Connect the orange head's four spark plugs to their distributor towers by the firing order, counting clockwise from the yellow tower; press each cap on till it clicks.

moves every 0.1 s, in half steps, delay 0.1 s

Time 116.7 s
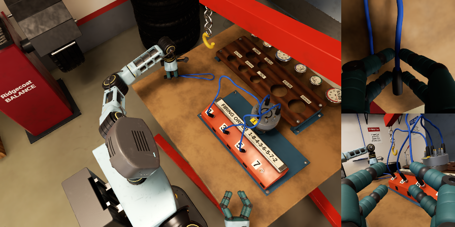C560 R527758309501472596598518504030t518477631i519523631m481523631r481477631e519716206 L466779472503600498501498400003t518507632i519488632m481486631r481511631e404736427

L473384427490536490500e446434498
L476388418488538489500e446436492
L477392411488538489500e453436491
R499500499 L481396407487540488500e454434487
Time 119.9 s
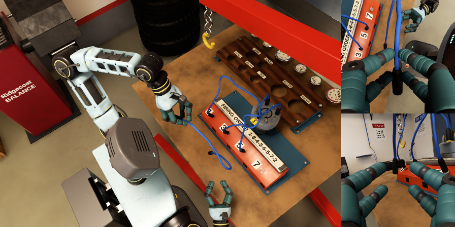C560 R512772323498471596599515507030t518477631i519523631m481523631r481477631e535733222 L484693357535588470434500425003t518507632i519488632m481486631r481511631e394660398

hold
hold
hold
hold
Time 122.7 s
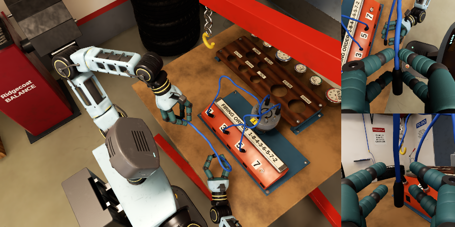C560 R513765349497467594599512507030t518477631i519523631m481523631r481477631e541742238 L484693357536588469434500425002t518507632i519488632m481486631r481511631e394660398

hold
Rt500505500i500494500m500495500r500506500
hold
Rt500505500m500495500r500506500
Rt500505500i500494500m500495500r500506500
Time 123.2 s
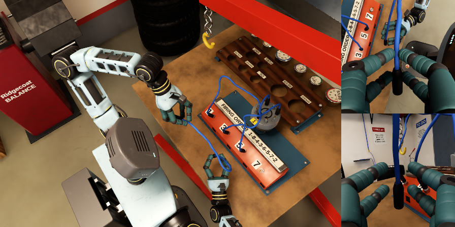C560 R513765349498467594599512507023t518480631i519519631m481520631r481480631e541742239 L484693357536588469434500425002t518507632i519488632m481486631r481511631e394660398

Rt500505500i500494500m500495500r500506500
Rt500505500i500494500m500495500r500506500
Rt500505500i500494500m500495500r500506500
Rt500505500i500494500m500500499r500501500
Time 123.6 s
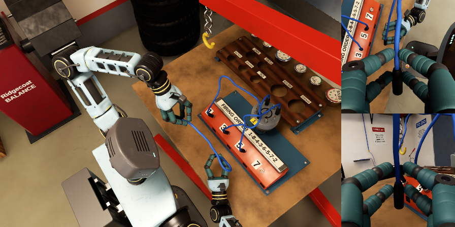C560 R513765349498467594599512507011t518486631i519513631m481516631r481486632e541742239 L484693357536588469434500425002t518507632i519488632m481486631r481511631e394660398

Rt500505500i500494500m500500499r500500499
Rt500506500i500494500
Rt500507499i500493499
Rt500504498i500495498m500498499r500504499
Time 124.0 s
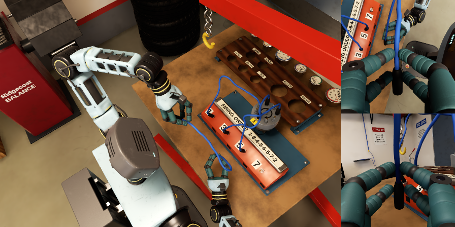C560 R513765349498467594599512507004t518489632i519510633m481517631r481486632e541742239 L484693357536588469434500425002t518507632i519488632m481486631r481511631e394660398

Rt500517491i500475486m500477490r500524489
Rt500529481i500458468m500460475r500541473
Rt500537472i500451452m500453460r500547458
hold
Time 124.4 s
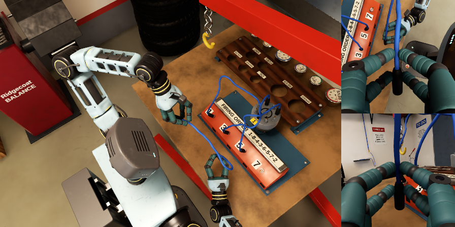C560 R513765349498467594599512507003t518490632i519509633m481514631r481489631e541742239 L484693357536588469434500425002t518507632i519488632m481486631r481511631e394660398

Rm500454461
Ri500452453
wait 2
R508496489497502500500 L497498506494502494500
R519494477494504500500 L495500514490504487500
R533492465490506502500 L492504528480506478500
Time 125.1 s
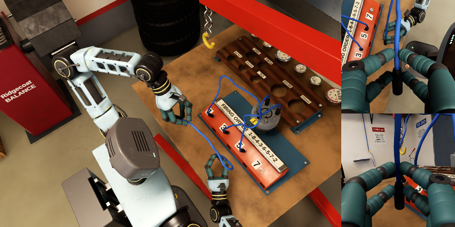C560 R513765349498467594599512507002t518490632i519509632m481513630r481489631e541742238 L484693357536588469434500425002t518507632i519488632m481486631r481511631e394660398

R543494464486506503500 L491510538471510469500
R556492465485504505500 L491522547463514461500
R570492470485504505500 L492536551457516456500
R584488476485500505500 L498554548452518454500
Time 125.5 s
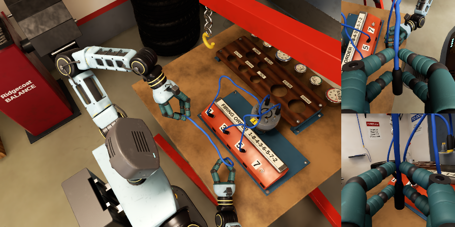C560 R520764343501475597599514503002t518490632i519509632m481513630r481489631e539735230 L484694363547575454430500429002t518507632i519488632m481486631r481511631e388674410

R597486483484498502500 L504570540452518454500
R609480494487492499500 L515590525454518456500
R616474506491488497500 L523606508457514456500
R616466521494486494500 L534616491463510461500e508694472
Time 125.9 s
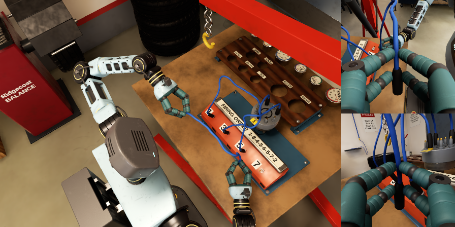C560 R536762340500484599599515503002t518490632i519509632m481513630r481489631e537727223 L485705370557544431423501436002t518507632i519488632m481486631r481511631e385712424

R612460533497486494500 L541616475470504465500e499638458
R600456543498486493500 L547612462478496471500e501590462
R590452551500486492500 L553608454484490476500e509578467
R577450558498490490500 L560600447488484478500e522572471
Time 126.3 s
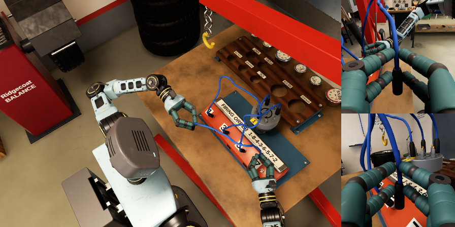C560 R555756345490486599599512512002t518490632i519509632m481513630r481489631e541724228 L492724367561516422421506439002t518507632i519488632m481486631r481511631e387741418

R569448564498492490500e538478567 L565594441493480479500e532576467
R558448570497496492500 L571586435495476476500e540578461
R549446573497500492500 L575580431498472476500e549582452
R540446577494504492500 L579572429498468476500e557582447
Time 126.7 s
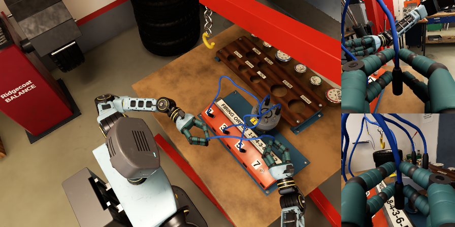C560 R568747356483488598598506518002t518490632i519509632m481514630r481489631e548721239 L503740357570501428429512431002t518507632i519488632m481486631r481511631e391755412

R531448580493506490500 L585564426501464476500e564582437
R521452582490510493500 L591554426501460473500
R514458583490512493500 L596548429504458470500e579576409
R506466583489514495500 L601540433505456469500
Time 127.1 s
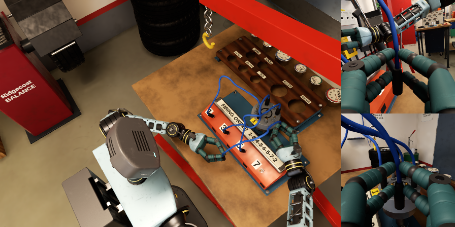C560 R575739369485493599599502516002t518490632i519509632m481514630r481489631e552716250 L519751345582488444447521418002t518507632i519488632m481486631r481511631e402770400

R499476579489514495500 L605536437506456467500e594552402
R495488562491512497500 L601530450508460469500e597536416
R494498541 L590524462508466472500e594520435
R495502520 L569522480507476479500
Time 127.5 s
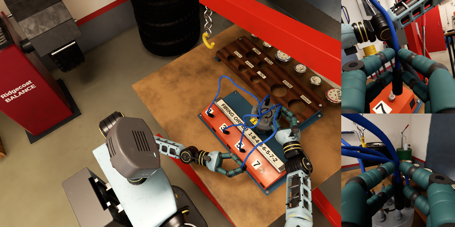C560 R576734383492499600600499508002t518490632i519509632m481514630r481489631e553714259 L537757334590472465474531408002t518507632i519488632m481486631r481511631e418780385

R494502509 L551522496504484487500
L530518507503492494500
hold
hold
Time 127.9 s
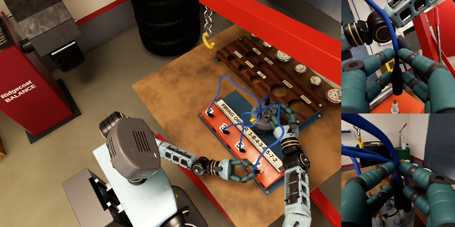C560 R576735385493500600600500507002t518490632i519509632m481514630r481489631e554715261 L547760331590464475488535407002t518507632i519488632m481486631r481511631e429780380

hold
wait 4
R497500503 L499500501
hold
hold
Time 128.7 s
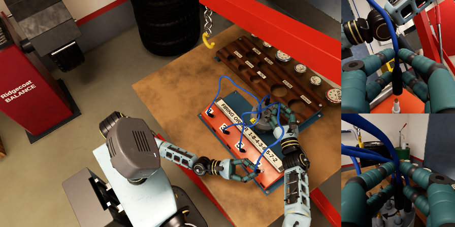C560 R576735385493500600600500507002t518490632i519509632m481514630r481489631e554715261 L547761332590464475488536407002t518507632i519488632m481486631r481511631e430780381

hold
hold
R494498500 L499500501
R494502497501500501500 L500504503501500499500
R494504497503500503500 L502508507503500497500
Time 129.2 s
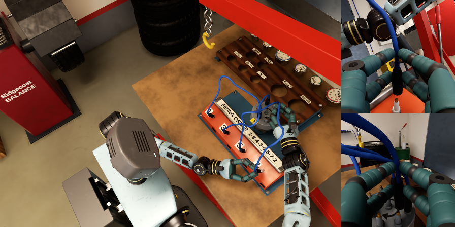C560 R576735386493500600600500507002t518490632i519509632m481514630r481489631e554715261 L548761332590464475488536407002t518507632i519488632m481486631r481511631e430780381

R496504496506500503500 L502510507
R496504496506500503500 L503512506503500497500
R496506496506500503500 L503510506
R494508497 L504510504
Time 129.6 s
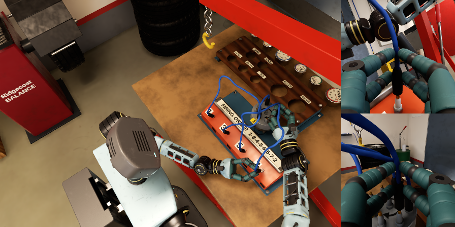C560 R575736385493497600600501507002t518490632i519509632m481514630r481489631e553717261 L548763333589463474489537408002t518507632i519488632m481486631r481511631e431779383

R496510499 L504510504
R497512500 L504512504
R497512500 L503512503
R496514501499500499500 L504512504
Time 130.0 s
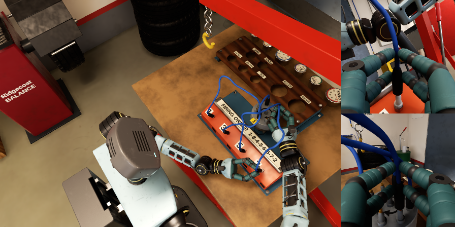C560 R575738384493495600600502507002t518490632i519509632m481514630r481489631e553719261 L550765334589463474489537408002t518507632i519488632m481486631r481511631e433779384

R496512501496500499500 L504510504501498504500
R496512501492500500500 L504510504502496507500
R496510501489500500500 L503510503500496511500
R496512501487500499500 L503510503500496511500
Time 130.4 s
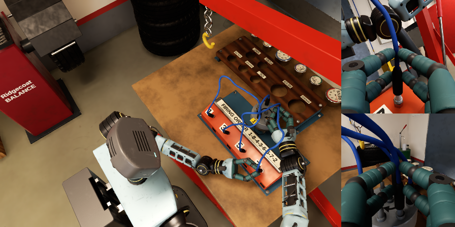C560 R575740385493498600600502507002t518490632i519509632m481514630r481489631e553719261 L551767334590465475489537408002t518507632i519488632m481486631r481511631e433779383

R497512503489500497500 L504508504502496510500
R497514503490500499500 L504510504502496510500
R499516501490500502500 L506512506502496510500
R499518501490500502500 L506514506502496510500
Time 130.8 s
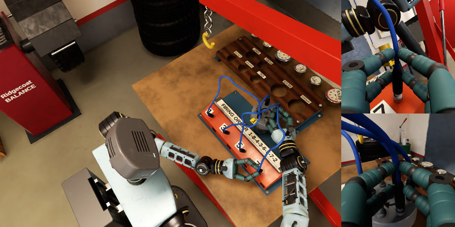C560 R575742385493504600600501507002t518490632i519509632m481514631r481489631e553717262 L552768335593471477489537408002t518507632i519488632m481486631r481511631e431780380

R497516500492500500500 L504514507503496508500e490508473
R497520500 L506518508502496507500e494506477
R499524501494502500500r500545459 L509520508e498504484
R499526501 L509522508
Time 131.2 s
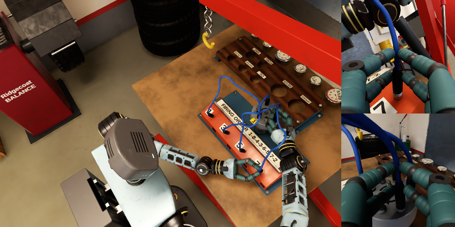C560 R575743385493506600600501507002t518490632i519509632m481514631r481490631e554716263 L553769335594474478489537408002t518507632i519488632m481486631r481511631e430781376

R499530501493500502500 L509520508501498504500
R501532501 L510522510
R501528504m500453460
L510522510
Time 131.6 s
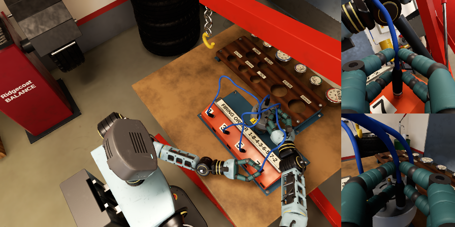C560 R575745385493507600600500507002t518490632i519509632m481515631r481491631e554716263 L553770335594474479490538408002t518507632i519488632m481486631r481511631e431781375

hold
hold
R501522504 L509518508
R501518504 L507514507
R501512504 L504510507
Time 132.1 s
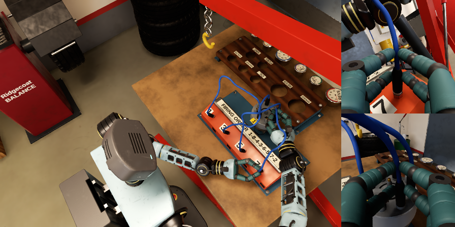C560 R575745385494507600600500507002t518490632i519509632m481515631r481491631e554717263 L553770335594474479490538408002t518507632i519488632m481486631r481511631e431781375

R500508503 L503508506
R500504503 L501504504
R500502503 L501502504
hold
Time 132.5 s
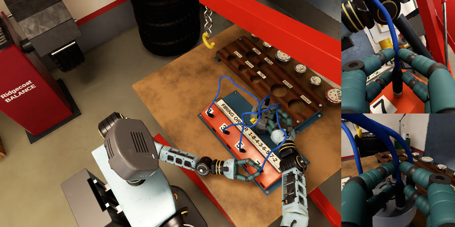C560 R575744385493508599600501507002t518490632i519509632m481514631r481490631e554716263 L553770335595475479489538408002t518507632i519488632m481486631r481511631e430782374

hold
R499500501 L497498503
R499498501t500536473i500452454m500454461r500544460 L496494501i500548456m500546460r500454459
R499496501t500527482i500461469m500462474r500535473 L494494500t500475482i500539470m500538473r500463473
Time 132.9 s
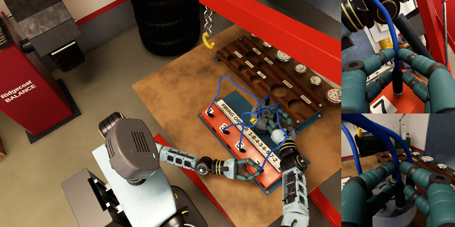C560 R575744385493509599600501507002t518490632i519509632m481514631r481490631e554715263 L553770335595476479489537408002t518507632i519488632m481486631r481512631e429782374

Rt500506495i500487491m500485493r500511493 Lt500496494i500514491m500515492r500487492
Rt500491499i500510499m500505500r500491500 L494494500500500500500t500512499i500493499m500495500r500507500
Rt500489500i500514499m500508500r500489500 L494496500t500514500i500488500m500492500r500510500
Rt500487501i500516500m500509500r500489500 Lt500515501i500486501m500490500r500509500
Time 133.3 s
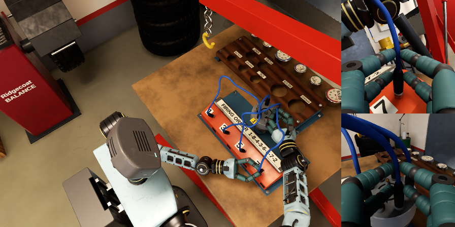C560 R576744385493509599600502507008t518486630i519511630m481516631r481486631e554715262 L553769335595477479489537408009t518513630i519488630m481485630r481516631e428782373

R494498500t500493500i500509500 Lt500507501i500491501m500493501
Rt500498500i500502500m500502500r500498500 Lt500501500i500498500m500498500r500502500
R499500499t500501500 L496500501
R498496490m500499500 L486500503m500501500r500499500
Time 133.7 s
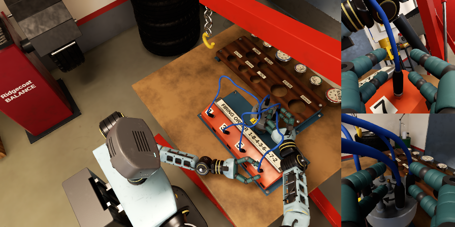C560 R575744385493509599600501507029t518477631i519522631m481523631r481477631e554714262 L552769335595477479489537408029t518523631i519477631m481477631r481523631e428782372

R498492476t500499500i500501500m500501500r500499500 L473500505t500501500i500499500m500499500r500501500
R498490465t500499500m500501500 L462502505i500499500m500499500r500501500
R501488453 L452500507
R505486438500498503500 L438500512500504500500
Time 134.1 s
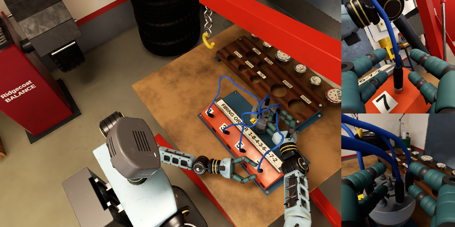C560 R575743381493509599600501507029t518477631i519523631m481523631r481477631e553713259 L548769336595477479489537408029t518523631i519477631m481477631r481523631e424782373

R507484421500494503500 L421498518500508500500
R512484401500492506500 L404496524501514499500
R515484387502490507500 L392490529501518499500
R520486381504494510500 L383484535501524499500
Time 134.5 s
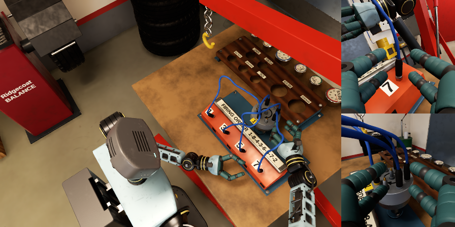C560 R577741367491509599600504509030t518477631i519523631m481523631r481477631e551710249 L535769339594477474484538409030t518523631i519477631m481477631r481523631e414781380

R523486384507498510500 L383478540501526499500
R524480401509504506500 L395476543501526499500
R521476420508508500500 L410476541500524500500
R516474446506506494500 L428478534499520499500
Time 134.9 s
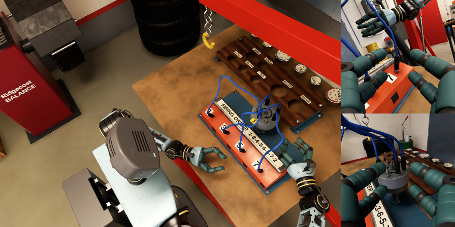C560 R581738348490505599599508509030t518477631i519523631m481523631r481477631e546709235 L516766345589478461471539413030t518523631i519477631m481477631r481523631e402769402

R511476463501502493500 L447482526499516499500
R505484480498500493500 L468490516499510499500
L485494507
R500496497
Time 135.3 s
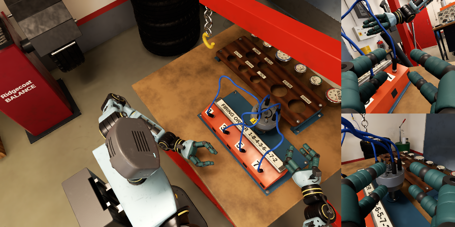C560 R584734342492504600600504507030t518477631i519523631m481523631r481477631e543709229 L507764349586478453463538415030t518523631i519477631m481477631r481523631e398756415

hold
hold
hold
hold
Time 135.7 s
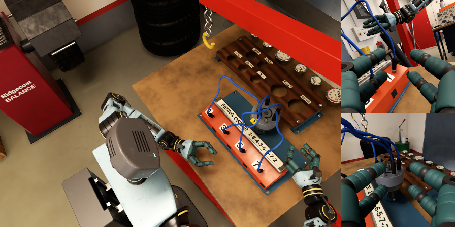C560 R584734342492504600600503507030t518477631i519523631m481523631r481477631e543709229 L507763349585478453463538415030t518523631i519477631m481477631r481523631e398755415

hold
L499500499
hold
hold
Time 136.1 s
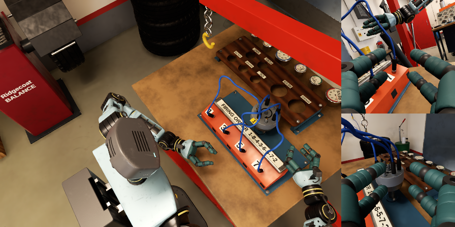C560 R584734342492504600600503507030t518477631i519523631m481523631r481477631e543709229 L507763349585477453463538415030t518523631i519477631m481477631r481523631e398755415

hold
hold
hold
hold
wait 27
done
